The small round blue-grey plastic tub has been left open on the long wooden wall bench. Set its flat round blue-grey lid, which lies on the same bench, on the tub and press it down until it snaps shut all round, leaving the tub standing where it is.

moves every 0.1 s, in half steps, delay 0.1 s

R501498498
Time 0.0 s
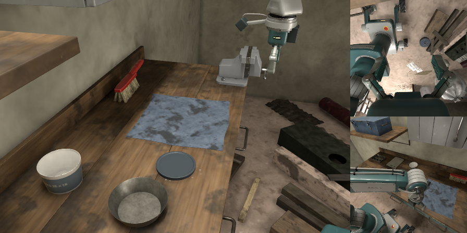C532 R560569423499600500540500592070

R493502496
R482510492
R460524487
R439538480500502500500
R427546473
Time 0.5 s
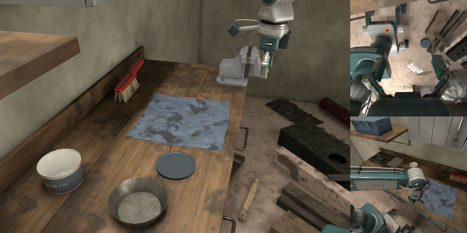C532 R554573421500600500540500592070

R423548472500502500500
R420550473
R421550471501504503500
R423550472
R421550471
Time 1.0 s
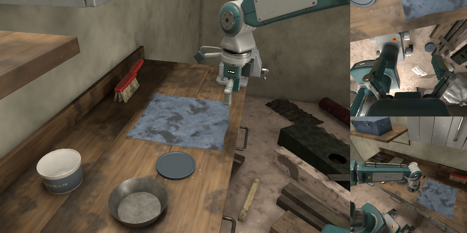C532 R532587414500600500543500590070

R420550473500502500500
R420550473
R420550473499502502500
R420548473499502502500
R422548474
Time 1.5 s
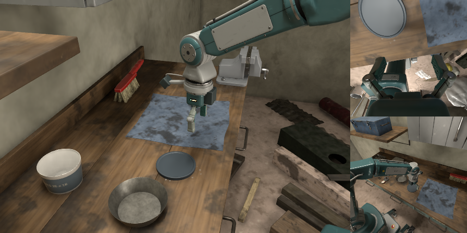C532 R510602406500600500544500590070

R427546473499504502500
R437538479
R456526485
R477512492502500501500
R492502497
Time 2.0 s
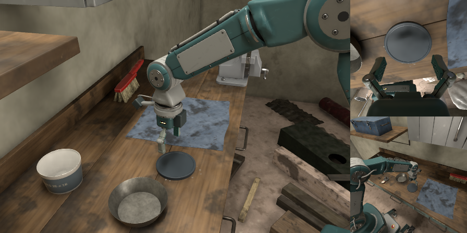C532 R493613401500600500546500589070

hold
hold
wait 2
R504496499
R504494499
hold
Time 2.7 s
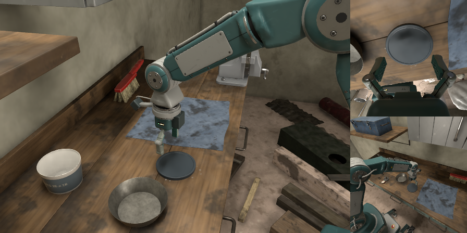C532 R493613401500600500546500589070

hold
R501498503
R491508508
R478520514
R466538520
R459550522
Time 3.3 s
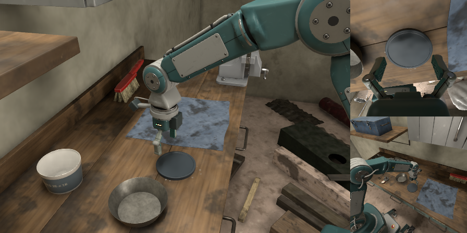C532 R490615402500600500546500589070

R471552516499502502500
R489544507
R510528495
R529514484
R549502474
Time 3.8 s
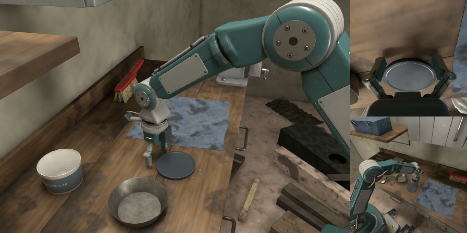C532 R485627405500600500547500588070

R563498469
R572496463
R574498462
R574498462
R569498464
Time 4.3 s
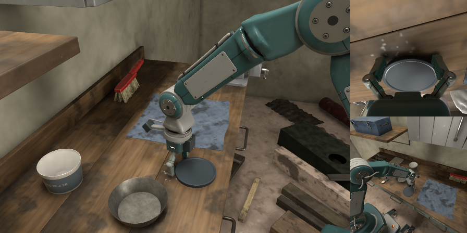C532 R501628397499600500547500588070

R556496470
R544496477
R530498485
R520498492
hold
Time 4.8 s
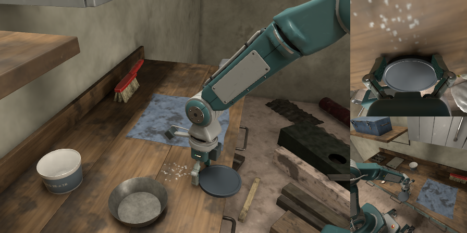C532 R515628389499600500547500588070

hold
hold
R500486500498500499500
R500472500495500503500
R504456499490502509500
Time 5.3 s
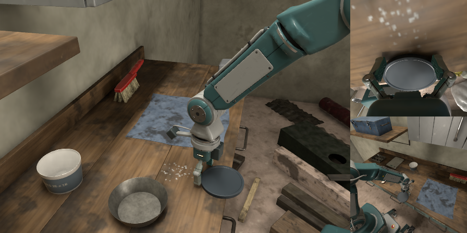C532 R516627389500600499547501588070

R509448499484506516500
R518454496477508518500
R527464496474508521482
R532476498473508523500
R537486498473510525500
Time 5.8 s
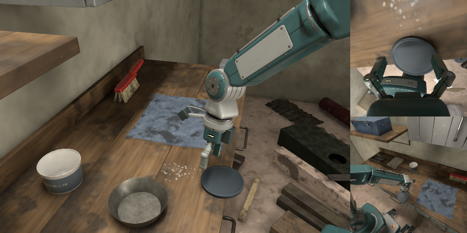C532 R520616388483597482550525583064

R539490498473510525500
R538490500473508523500
R538488500473508523500
R537488498471510522500
R537488498471510522500
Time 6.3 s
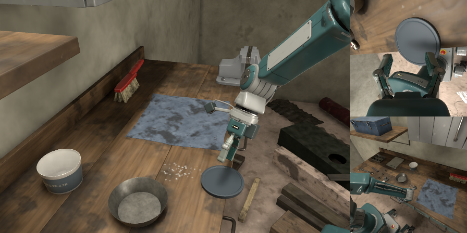C532 R530613388460583461547555569052

R536490500473508523500
R536492500473508525500
R535496501473508525500
R533502503473508523500
R530508504473508523500
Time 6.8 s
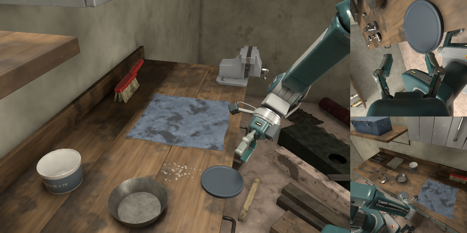C532 R539612389440560447537580548052

R528510505473510525500
R528510505473510525500
R530510506473508523500
R530512506473508523500
R528510505473508523500
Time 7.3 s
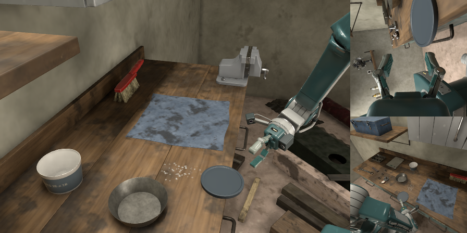C532 R547615391425530441520595523052

R527508503474508521500
R522506503480506516500
R515504501488504511500
hold
R503498499497500501500
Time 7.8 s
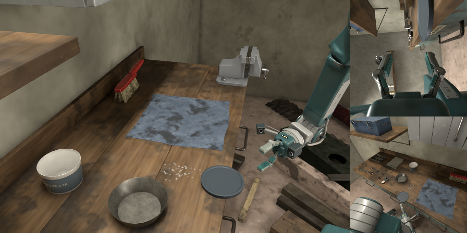C532 R553618392419507442506600504052

hold
R501498498
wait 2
R499498497
R497498495
hold
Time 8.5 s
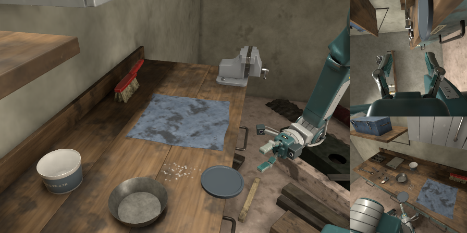C532 R553618392419507442506600504052

hold
hold
R494506500499504502478
R487516500499510504500
R477528501496516505500
R468536500496520507500
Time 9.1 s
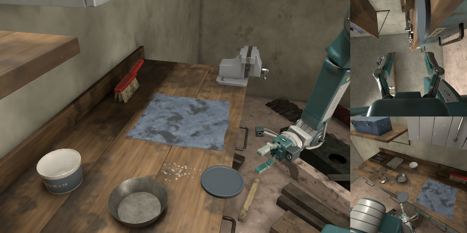C532 R551620392417505445505600503046

R466534499498518506500
R470524496499514504500
R473512491499508502500
R479504489
R484500490
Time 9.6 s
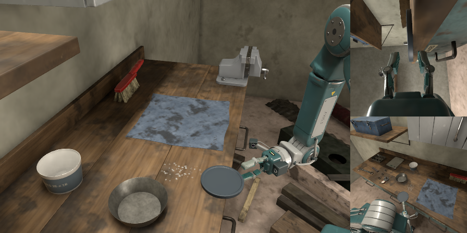C532 R542628391410500456500600500030

R490498492
hold
hold
R501496498500500500470
hold
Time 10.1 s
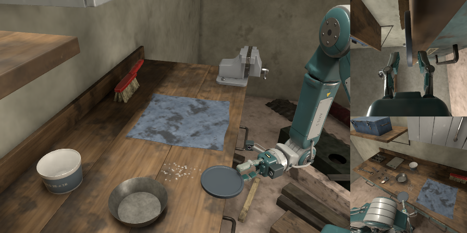C532 R540628390410500457500600500030

hold
hold
hold
hold
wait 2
R501488498
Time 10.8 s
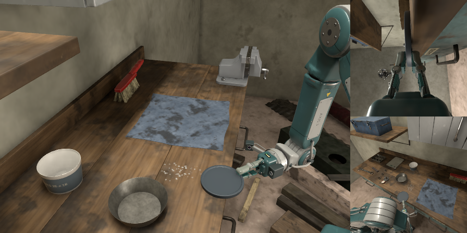C532 R540628390410500457500600500008

R500476500
R491456503
R478438508
R462428513
R446428518
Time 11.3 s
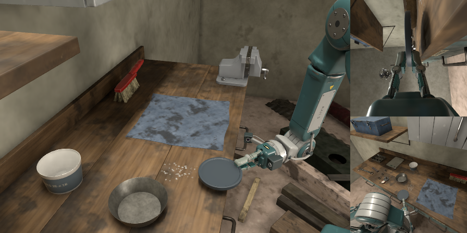C532 R537620391410501457501600500008

R430436519499498502500
R418446517
R413454515500496500500
R409460514500496500500
R406468510500496500500
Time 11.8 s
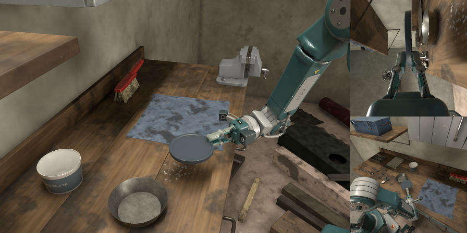C532 R518604396411500454500600500008

R403478505500494500500
R401490500500494500500
R398498495499494502500
R399500493500494500500
R399502493500494500500
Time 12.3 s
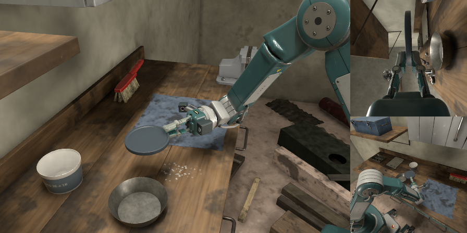C532 R490599397414500448500600500008

R398502495502494501500
R398502495502494501500
R401500494500494500500
R409502495500494500500
R429502497
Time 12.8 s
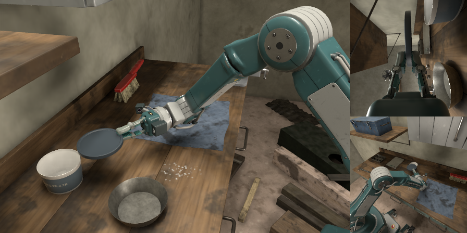C532 R462599395418500442500600500008

R454500499500498500500
R479500499
R496500501
hold
hold
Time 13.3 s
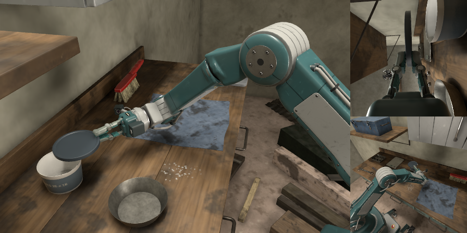C532 R451600394420500440500600500008

hold
hold
R504498501
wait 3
R490500499500506500500
R478506497500512500500
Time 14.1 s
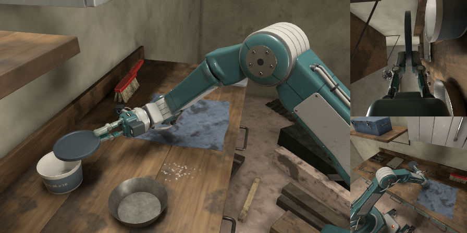C532 R451600395420500440500600500008

R465516492500516500500
R459522490500518500500
R467524491500514500500
R481524494
R492522497
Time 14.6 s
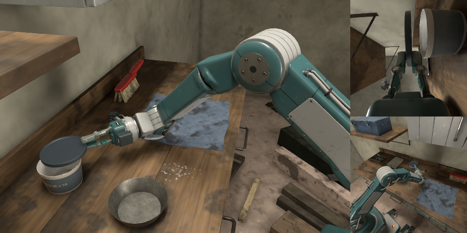C532 R442605393413500451500600500008

R499518497502502501500
R501512498
R501508498500500500526
hold
hold
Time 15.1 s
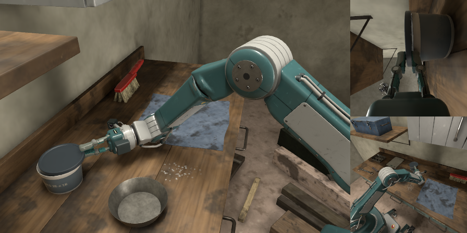C532 R441610393412500452500600500012

hold
R504496501
R508496503
R513496506
R515492507
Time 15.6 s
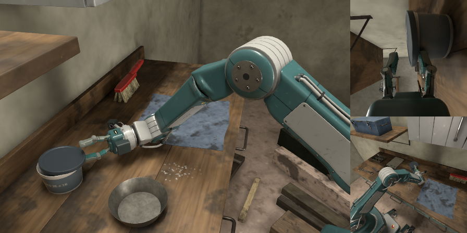C532 R441610393412500452500600500034

R515486507
R508482503
R499482497
R490486492
R488492492
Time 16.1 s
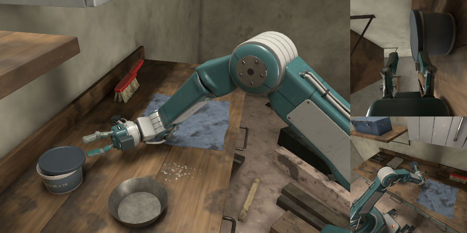C532 R443608394412500452500600500034

R489496494
R493498496
hold
hold
hold
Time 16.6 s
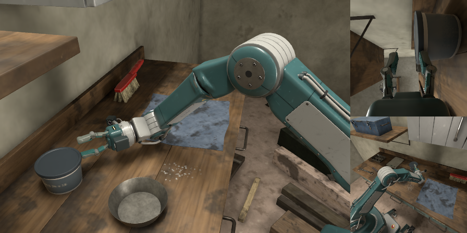C532 R440607393412500452500600500034

R504488501501500498500
R506480502502500494500
R501468498506500487500
R492462493511500479466
R475470485516500472500
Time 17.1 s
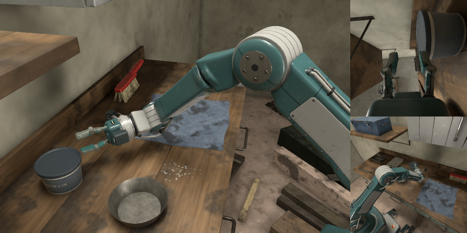C532 R440603392412508452507600503034

R463486479519500468500
R456496475519500468500
R456500475517500468500
R463510479515502473500
R472516484510502482500
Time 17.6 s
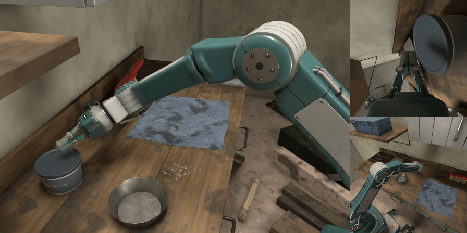C532 R429601386420540456535592519000

R484524490505500491500
R495528496
R501526498
R503522499500500500500
R503518499
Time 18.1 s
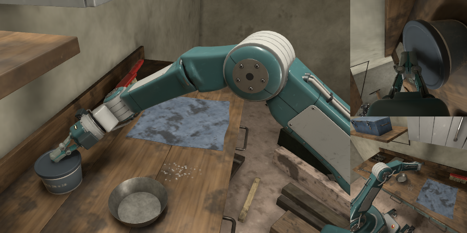C532 R426608385422546458540589522000

R503522499501500498500
hold
hold
R503512499
R503502499
R504482499
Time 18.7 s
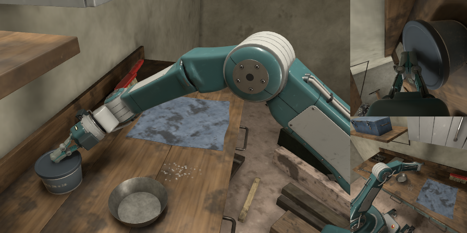C532 R426608385422546458540589522000

R509460503
R521436511
R534428518
R551432525
R562440534500500500540
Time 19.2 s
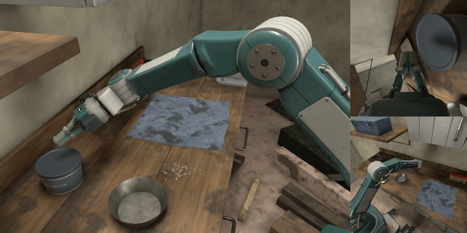C532 R431596387422547458541588523000

R568446538500500500540
R566452535498500499540
R552464526500500500540
R534476518500498500540
R516488508500498500527
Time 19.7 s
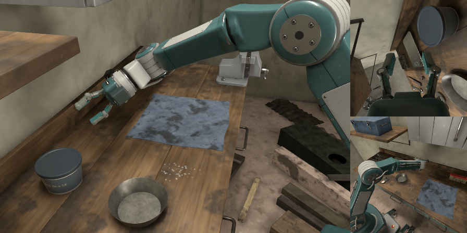C532 R447584396422547458541588522053

hold
hold
hold
hold
hold
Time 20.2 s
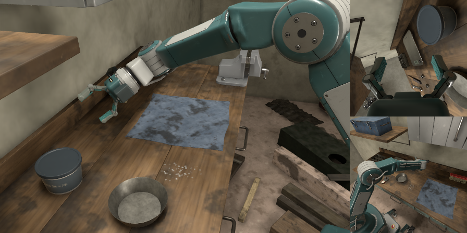C532 R448583397422547458541588523070

hold
hold
hold
hold
hold
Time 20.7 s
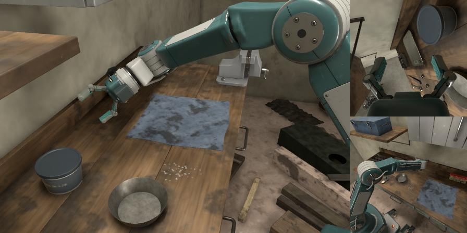C532 R448583397422547458541588523070

done
